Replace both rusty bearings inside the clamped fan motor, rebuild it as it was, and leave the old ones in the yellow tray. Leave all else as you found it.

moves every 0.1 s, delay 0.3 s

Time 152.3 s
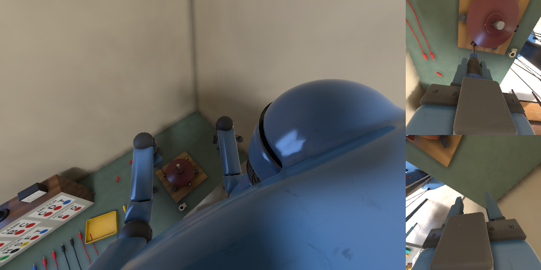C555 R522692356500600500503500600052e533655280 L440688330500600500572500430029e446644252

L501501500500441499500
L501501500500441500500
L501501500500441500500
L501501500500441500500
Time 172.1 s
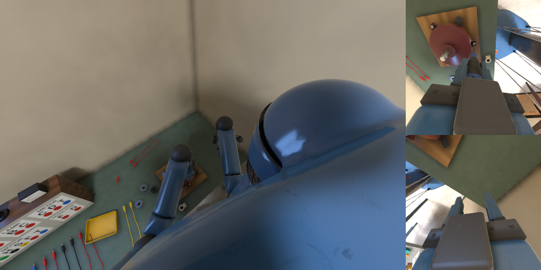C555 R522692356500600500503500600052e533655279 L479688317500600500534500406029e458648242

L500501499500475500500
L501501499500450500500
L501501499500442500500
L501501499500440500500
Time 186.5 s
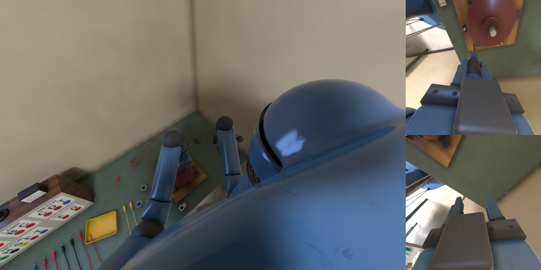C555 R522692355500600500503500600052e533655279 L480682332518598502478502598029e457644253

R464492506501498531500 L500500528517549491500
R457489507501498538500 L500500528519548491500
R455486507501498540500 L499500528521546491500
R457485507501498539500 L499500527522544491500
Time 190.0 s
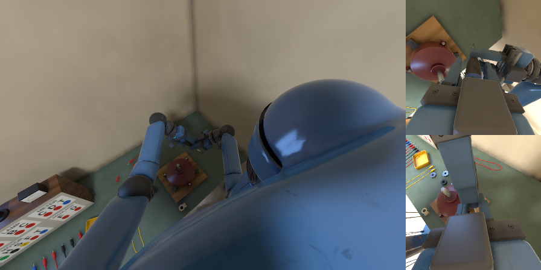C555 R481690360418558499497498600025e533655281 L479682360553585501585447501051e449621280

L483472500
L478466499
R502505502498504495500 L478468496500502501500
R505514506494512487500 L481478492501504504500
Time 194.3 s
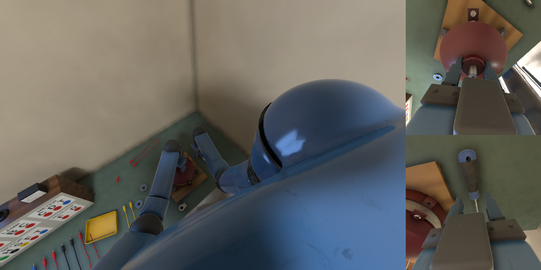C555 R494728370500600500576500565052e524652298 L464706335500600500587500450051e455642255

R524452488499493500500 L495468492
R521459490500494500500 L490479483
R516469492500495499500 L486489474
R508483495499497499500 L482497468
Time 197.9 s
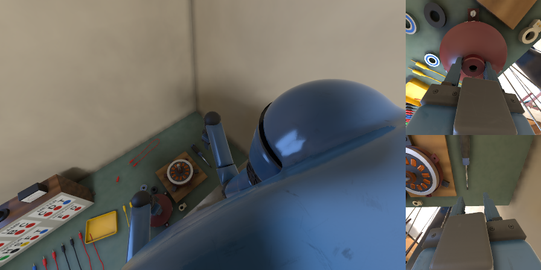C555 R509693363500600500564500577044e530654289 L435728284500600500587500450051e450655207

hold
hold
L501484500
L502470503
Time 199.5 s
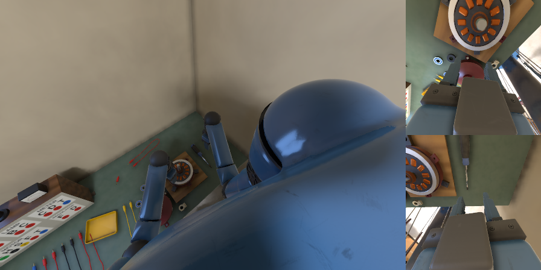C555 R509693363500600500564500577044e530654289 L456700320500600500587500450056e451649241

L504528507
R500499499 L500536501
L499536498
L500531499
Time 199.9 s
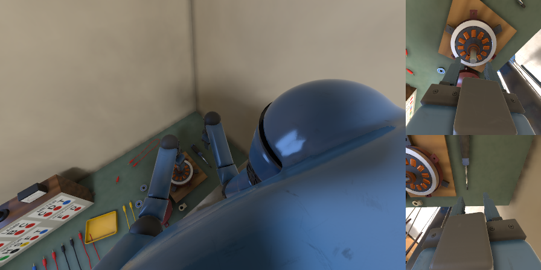C555 R509693363500600500564500577044e529654289 L464698334500600499587500450056e455642255

L500523500
L500514500500500500474
L500506500
hold
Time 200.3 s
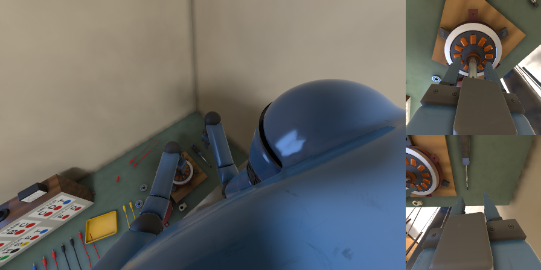C555 R509693363500600500564500577044e530654289 L464713335500600500587500450056e455641257

hold
hold
hold
hold
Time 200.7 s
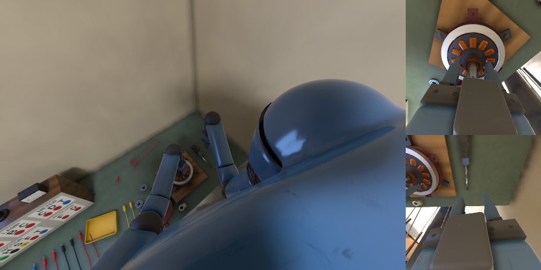C555 R509693363500600500564500577044e530654289 L464717335500600500587500450052e455641257

hold
L500485500
L500470500
L500462500
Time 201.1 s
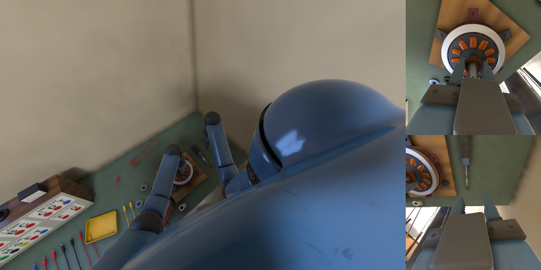C555 R509693363500600500564500577044e530654289 L464717335500600500587500450039e455641257

R498499498 L500459499500499500500
R487499491 L496462496500497500500
R474500483 L490469492500494500500
R462500476 L475485483500486500500
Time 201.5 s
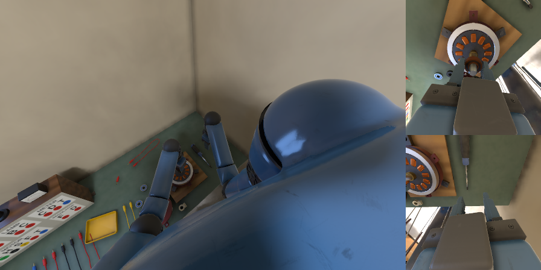C555 R509693363500600500564500577044e530654289 L464704335500600500587500450039e455642256

R454499472 L461501474500477500500
R451499469 L455510468499473499500
R452499469 L455512468499473500500
R452500470 L455513469500473501500
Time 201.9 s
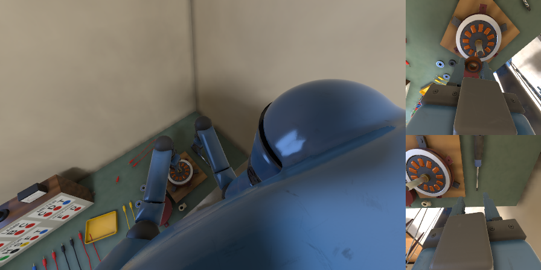C555 R496693355500600500564500577044e529655286 L456694329500600501594500465039e452645251

R453501471 L456514469500473501500
R460506475 L457515469500473500500
R470512481 L456515469500473500500
R483523489 L456515469500473500500
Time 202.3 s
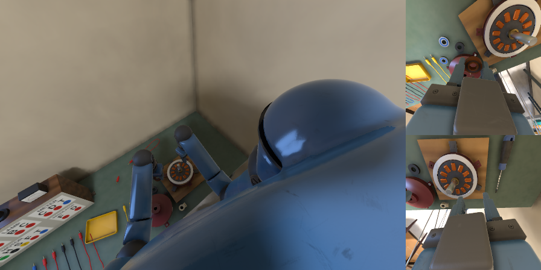C555 R475693342501600500564499577044e527655284 L437700316500600500600500506039e447650238

R494533496 L456515469500473501500
R499535499 L456515469499473501500
R500530500 L456515469499473500500
R501521500 L456515470500474500500
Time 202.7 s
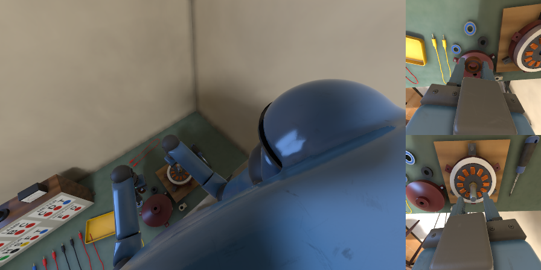C555 R464701335501600500564499577044e524654285 L417707302501600501589499546039e444653227

R500513500 L456515469500474501500
R500506500 L456514469499473501500
R500501500 L455514469499473501500
L455514470500473501500
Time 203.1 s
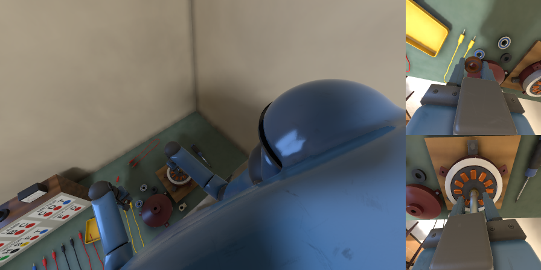C555 R464712335500600500564500577044e525654283 L398713288501600501563499577039e442654221

L456515470500473501500
L456515470500474500500
L456514471500475500500
L463511475499478501500
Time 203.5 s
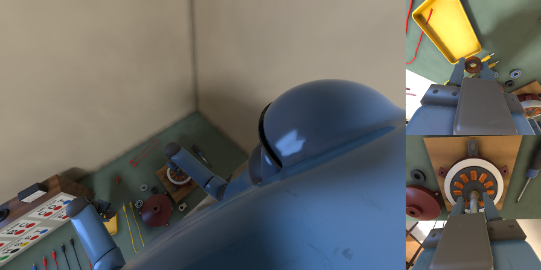C555 R464713335500600500564500577044e525655284 L379720274501600501526499596039e438654220

R500500500500500500464 L472508481499483501500
L485504491
L496500498500498500500
L500499500
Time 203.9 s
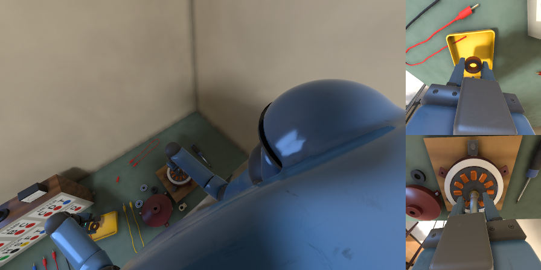C555 R464713335500600500564500577044e526655284 L362726262500600500491500600039e430652221

hold
hold
hold
hold
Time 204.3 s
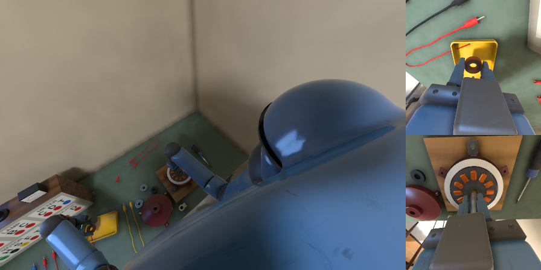C555 R464713335500600500564500577016e525655284 L359727260500600500486500599039e427651222

hold
hold
R500491499 L500510500
R500482499 L500521500
R499472500 L501523500
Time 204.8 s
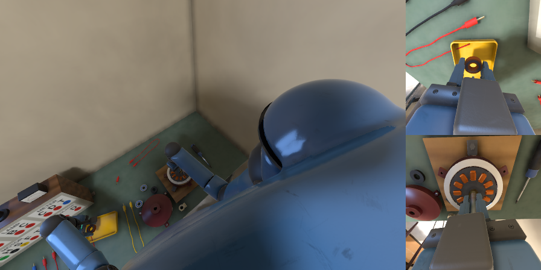C555 R464713335500600500564500577016e525655284 L359727260500600500486500599039e427651222

R499467500 L501519499
R500465500 L500513498
R500462500 L500508498
R500467500 L501503499
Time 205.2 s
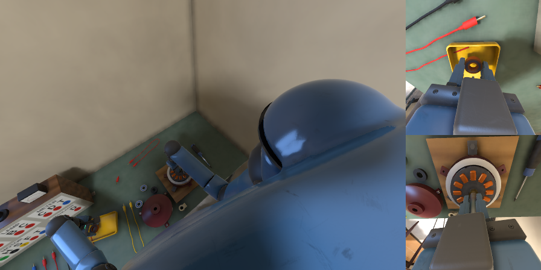C555 R465708334500600500564500577016e526654283 L360734260501600500486500599039e426651222

R500476500 L501501500500500501510
R500487499
hold
L501502499
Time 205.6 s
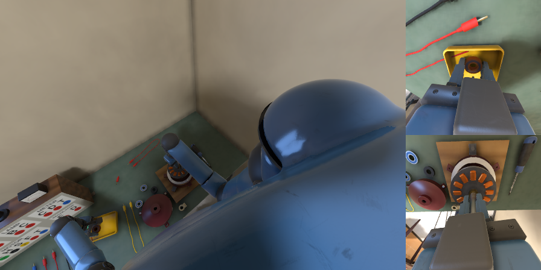C555 R464695335500600500564500577016e523654285 L359738260500600500486500599039e423650223

hold
hold
R501495500 L501498499
R506495504 L501486499
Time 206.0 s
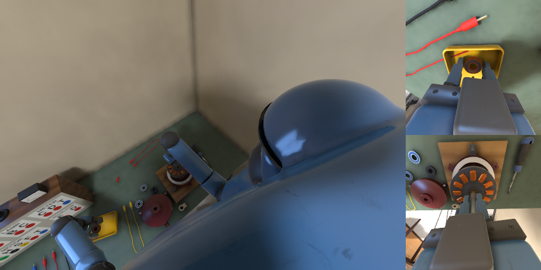C555 R464692335500600500564500577016e523654285 L359738260500600500486500599049e424650223

R513496510 L502473500
R522496516 L512470507500503500500
R529496521 L524475515500506500507
R533496524 L536484524500510500500
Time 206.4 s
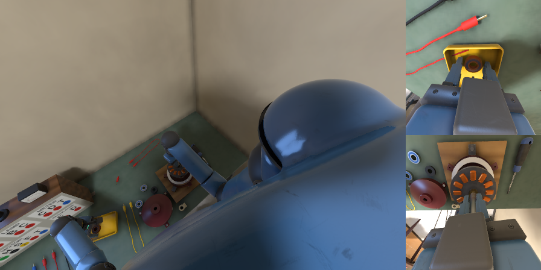C555 R466692335500600500564500577016e524654285 L360736260500600500486500599049e425651222

R534496525 L544491530500513499500
R534496525 L547494532500513499500
R533496525 L547494532500513500500
R533496525 L548494532500514500500
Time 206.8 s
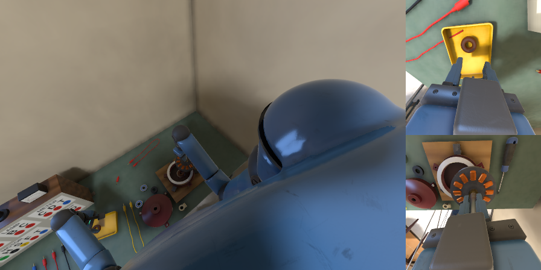C555 R477693344500600500564500577016e526654285 L368725267499600500495500600054e433653221

R533496524 L548493532501514499500
R532496523 L548494532501513499500
R529495522 L547494532500513499500
R523495517 L547494533500514500500
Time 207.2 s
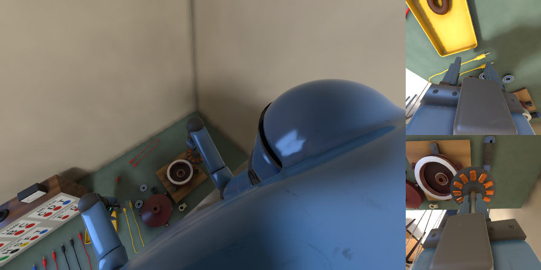C555 R491693356500600500564500577016e528654287 L389723281499600499516501599056e440654220

R515496511 L548495533501514500500
R507495505 L548496533501513499500
L547496532500513499500
L547497532500514499500
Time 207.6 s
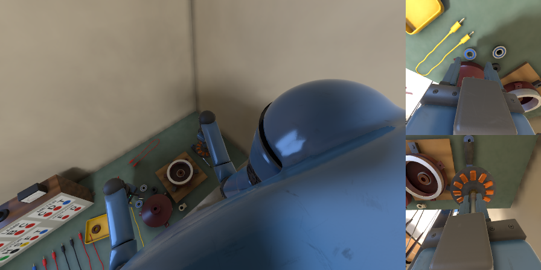C555 R504694365500600500564500577016e528654291 L409720296499600499535501594056e443654223

L547497533501514499500
L548496533501513499500
L548496533500513500500
L547497532500514500500
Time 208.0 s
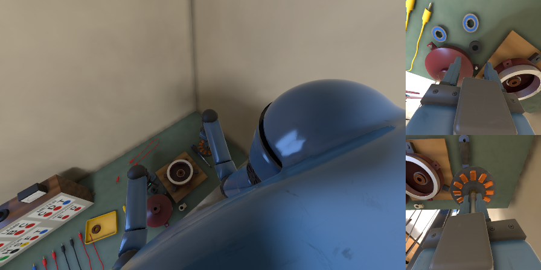C555 R506694367500600500564500577016e528653293 L430719311500600499554501584056e445652232

L546496531501513499500
L539496526501511499500
L529497519500508499500
L515498510500504499500
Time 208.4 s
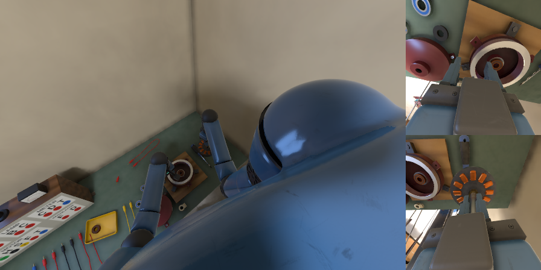C555 R506694367500600500564500577016e528653292 L451718325499600499570501571056e450647246

L504499502501501500500
hold
hold
hold
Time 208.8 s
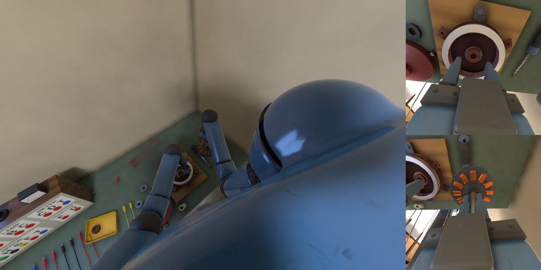C555 R505694367500600500564500577016e528653292 L464717334500600499578500562056e455641257

hold
hold
hold
R500494498
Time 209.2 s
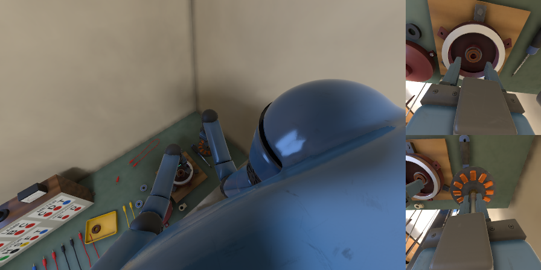C555 R506694367500600500564500577016e528654293 L464717335500600500578500562056e455641257

hold
hold
hold
L500510499
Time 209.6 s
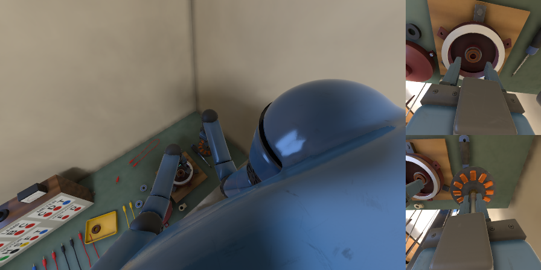C555 R506694367500600500564500577016e528654292 L464717334500600500578500562056e455641256

L500522499
L500524499
L500520499
L500513499
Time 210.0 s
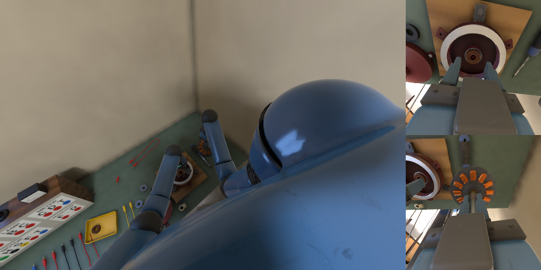C555 R506693367500600500564500577016e528654292 L464721335500600500578500562056e455641257

L500508498
L501503499
hold
L500499499
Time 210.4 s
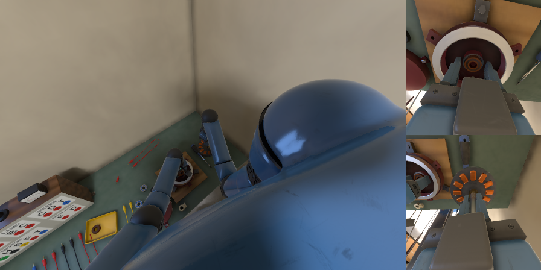C555 R506693367500600500564500577016e528654292 L464729334500600500578500562056e456638261

L500499499500500500474
hold
L500499499
hold
hold
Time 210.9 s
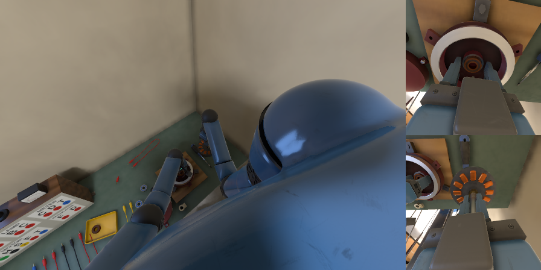C555 R506693367500600500564500577016e528654292 L464729335500600500578500562056e456637262

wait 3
L500496499
L500490499
L500480499
L499471498
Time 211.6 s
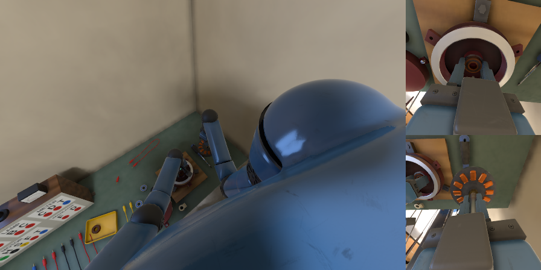C555 R506693367500600500564500577016e528654292 L464729335500600500578500562039e456637262

L493470493500498500500
L485474487500495500500
L471488477500491500500
L459500468500487500500
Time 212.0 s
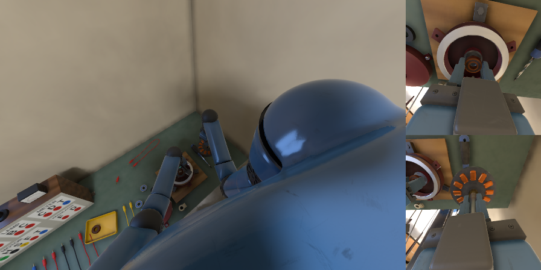C555 R506693367500600500564500577016e528654292 L464721334500600500578500562039e455640258

L453506464500485500500
L452506463500484500500
L453506463500484500500
L454506464499485501500
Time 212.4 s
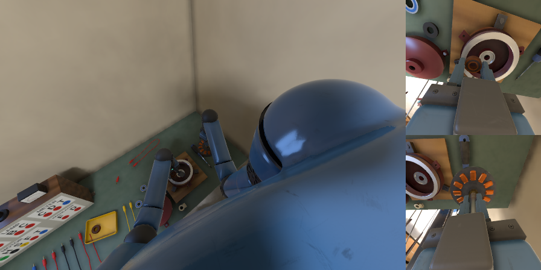C555 R506693367500600500564500577016e528654292 L452715326500600500569500572039e450647245

L454506464499485501500
L453506464500485500500
L453506464500485500500
L453506464500485501500
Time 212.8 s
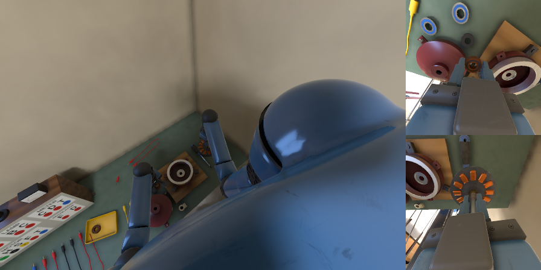C555 R506693367500600500564500577016e528654292 L432718310500600500551500586039e445652231

L453506464500485501500
L454506464500485501500
L453506465500485501500
L453507464499485501500
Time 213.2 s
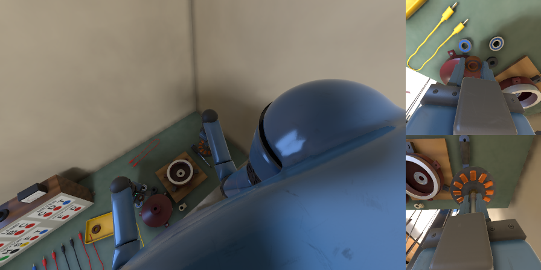C555 R506693367500600500564500577016e528654292 L411721294501600500529499596039e444654221

L453506464499485500500
L454506466500485500500
L461505471500488501500
L470503477500491501500
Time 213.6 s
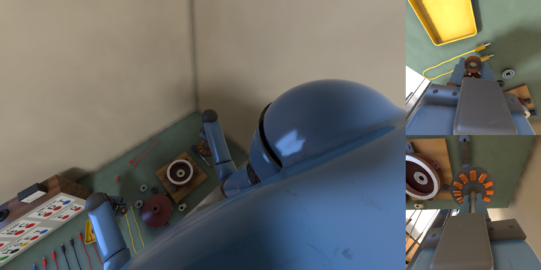C555 R506693367500600500564500577016e528654292 L391724279500600500507500600039e442654218

L484501487500495501500
L495500496
hold
hold
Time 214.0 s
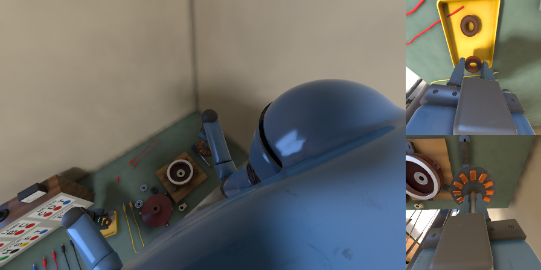C555 R506693367500600500564500577016e528654292 L375726266501600500488500599039e437654218

L511501505500494500500
L522503510500489500500
L526506512500487500500
L524509511500488500500
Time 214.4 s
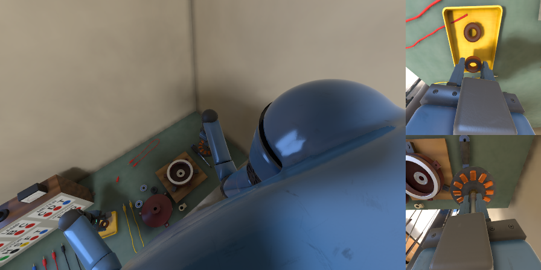C555 R506693367500600500564500577016e528654292 L373727265500600500486500599039e436654218

L516515507500492499500
L507520502
L501517500501499500500
L500515498500499500510
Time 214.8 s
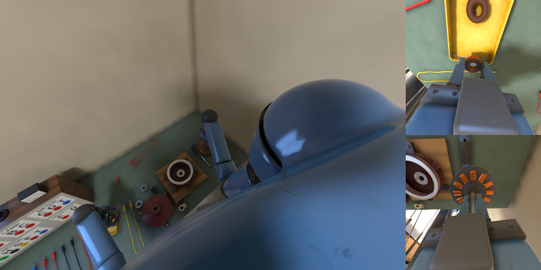C555 R506693367500600500564500577016e528654292 L383729270500600500469500595039e440654217

L500516498501500499510
hold
hold
L501514495
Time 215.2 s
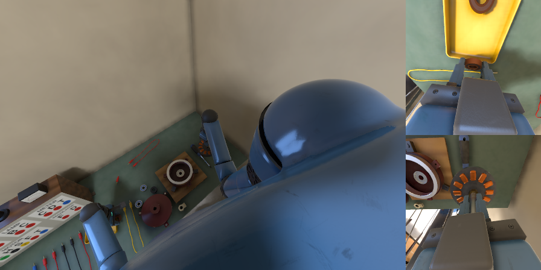C555 R505694367500600500564500577016e527654293 L383733272499600499466500594039e438654219

R497495500 L501504495
L502492496500502498500
L507482503500508499500
L515477511501517499507
